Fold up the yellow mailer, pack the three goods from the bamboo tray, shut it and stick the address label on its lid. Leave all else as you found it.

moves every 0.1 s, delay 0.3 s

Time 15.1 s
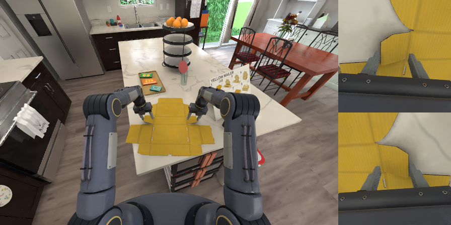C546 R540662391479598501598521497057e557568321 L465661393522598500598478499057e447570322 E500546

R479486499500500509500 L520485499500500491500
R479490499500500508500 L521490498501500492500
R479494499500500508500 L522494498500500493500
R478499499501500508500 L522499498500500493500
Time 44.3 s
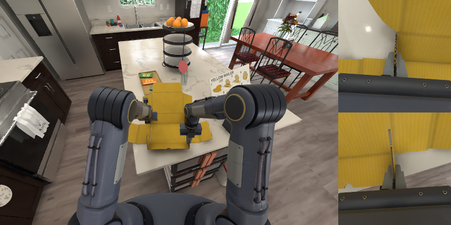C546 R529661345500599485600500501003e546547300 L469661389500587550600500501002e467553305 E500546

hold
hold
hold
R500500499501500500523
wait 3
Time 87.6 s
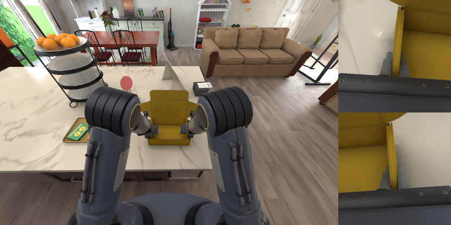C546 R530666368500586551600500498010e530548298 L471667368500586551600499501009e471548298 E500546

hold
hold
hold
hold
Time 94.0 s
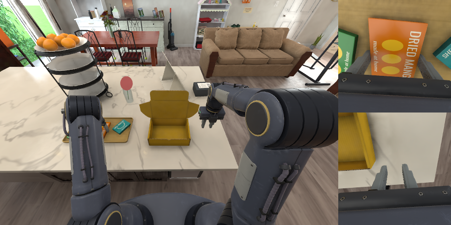C546 R551634352500600500600500500031e548538283 L387669371500600500600500497094e433570321 E500546

L529449492500511500500e520470478
L545468488500517500500
L557486485500522500500
L562496484499524500500
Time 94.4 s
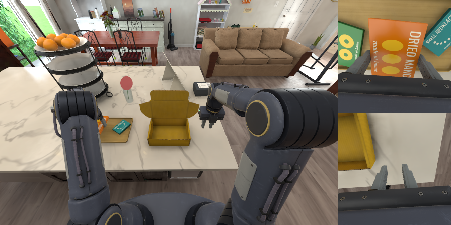C546 R551634352500600500600500500031e548538283 L393648370500600501599500489093e437558312 E500546

L562498484499524500500
L563498484500524500500e522483478
L561497484500524500500e521486479
L562497485500524500500
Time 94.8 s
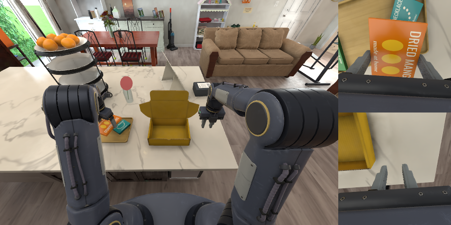C546 R551634352500600500600500500031e548538283 L414644364500600500592500461093e445550304 E500546

L564498485500524500500
L562499488500524500500
L562498493500524499500
L562498497499524499500e522502499
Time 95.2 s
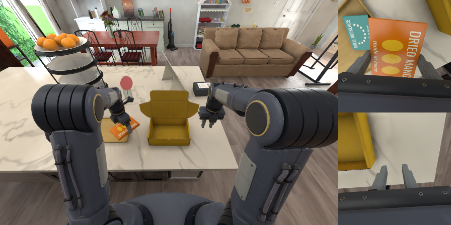C546 R551634352500600500600500500031e547538283 L444644357500600500569501428093e455542292 E500546

L563499500500525500500
L565500502500525500500
L565499503500525500500
L562499503500524499500
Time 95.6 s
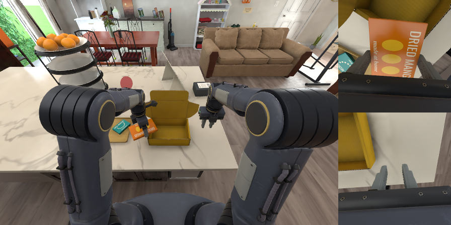C546 R551634352500600500600500500031e547538283 L467644356500600500543500410093e461541290 E500546

L559499503500523499500e525512508
L536499501500514500500
L513499499
L500499499501501499500
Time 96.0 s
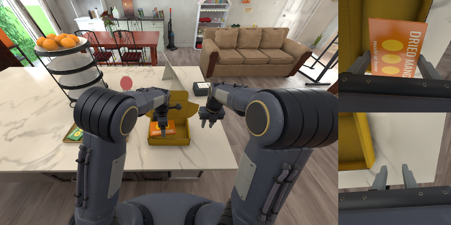C546 R551634352500600500600500500031e547538283 L495644357500600500508500400093e471545292 E500546

hold
hold
hold
hold
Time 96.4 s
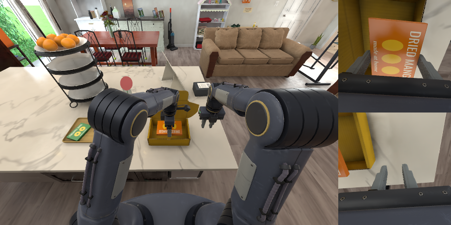C546 R551634352500600500600500500031e547538283 L501644357500600500499500400093e475547293 E500546

hold
L498499499
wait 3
L500512511
L500526521
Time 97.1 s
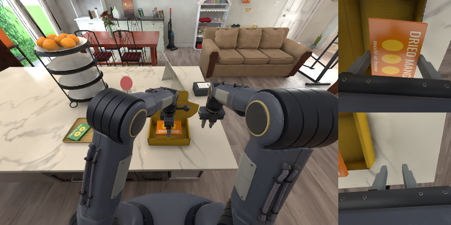C546 R551634352500600500600500500031e547538283 L500644357500600500499500400093e475547293 E500546

L499537516
L499540506
L500536499
L499529498
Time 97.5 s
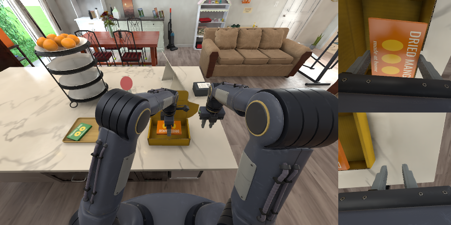C546 R551634352500600500600500500031e547538283 L501649362500600500499500400093e477551299 E500546

L499523498
L500518499
L500509499
hold
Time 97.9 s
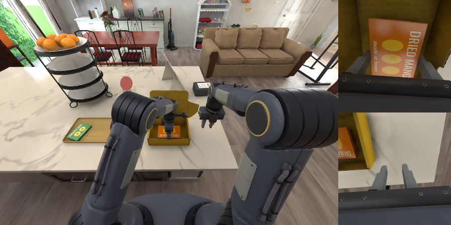C546 R551634352500600500600500500031e547538283 L501665364500600500499500400093e479558305 E500546

hold
L499499499500500500510
hold
hold
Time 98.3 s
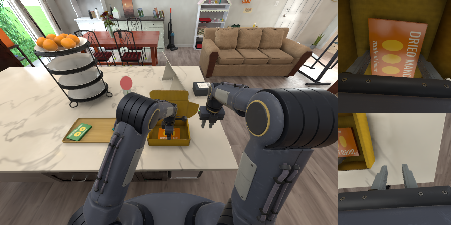C546 R551634352500600500600500500031e547538283 L501670363500600500499500400093e480560307 E500546

hold
hold
hold
L500486499e501495494
L500461499e496484485
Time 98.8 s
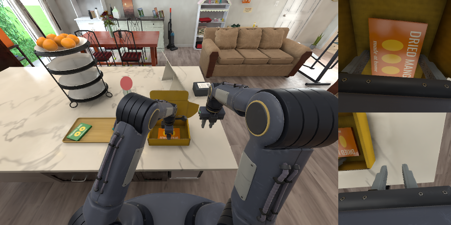C546 R551634352500600500600500500031e547538283 L500670363500600500499500400103e480560307 E500546

L499444494e489475477
L496441486500499500500e485472472
L482454481500495500500e481474473
L461474484500490500500e476479480
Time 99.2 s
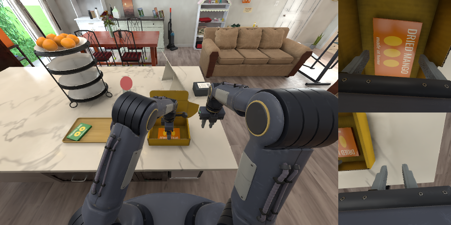C546 R551634352500600500600500500031e547538283 L500656363500600500499500400103e478554301 E500546

L444491488499486500500e473485488
L438499493499485500500e473490494
L437500495500485500500e474493496
L438500495500485500500
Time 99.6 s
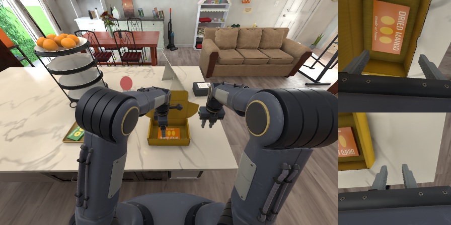C546 R551634352500600500600500500031e547538283 L489643357500600501509501400103e471545293 E500546

L438500497500484501500
L438501499500484501500
L438501502500484500500
L438501505500485500500e482505510
